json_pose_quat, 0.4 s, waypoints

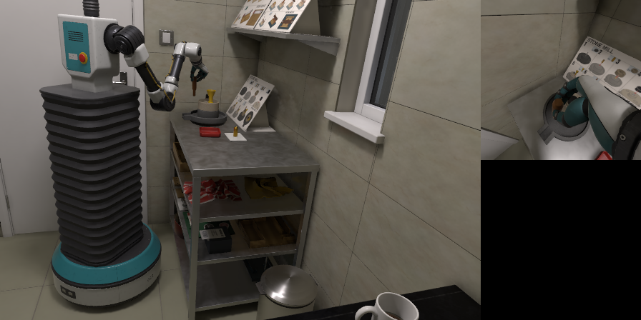R 521 -201 1093, 15 44 -88, 95 -31 1, 18, tips 15 30 124, 24 64 125, 5 63 125, -10 42 56, -22 42 51. Base. Camera -1176 -1222 1390, 86 35 -36, 41 -91 8
{"arm": {"position": [0.521, -0.201, 1.093], "rotation": [0.139, -0.786, -0.569, -0.198], "gripper": 0.018, "thumb": [0.015, 0.030, 0.124], "index": [0.024, 0.064, 0.125], "middle": [0.005, 0.063, 0.125], "ring": [-0.010, 0.042, 0.056], "little": [-0.022, 0.042, 0.051]}, "base": [0.000, 0.000, 0.000]}

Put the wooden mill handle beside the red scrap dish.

{"arm": {"position": [0.465, -0.255, 1.075], "rotation": [0.142, -0.787, -0.569, -0.193], "gripper": 0.003, "thumb": [0.017, 0.049, 0.117], "index": [0.022, 0.054, 0.122], "middle": [0.006, 0.054, 0.121], "ring": [-0.010, 0.041, 0.057], "little": [-0.021, 0.041, 0.051]}}
